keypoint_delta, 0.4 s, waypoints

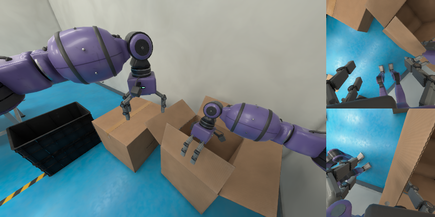R 157 510 318, -23 95 -23, 65 33 68, 128. L -72 286 361, 0 100 0, 99 0 14, 128. Head -8 36. Camera 1156, 0 59 81, 100 0 0

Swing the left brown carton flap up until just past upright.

R448495448496491494493502490 L500500500500500501500500501
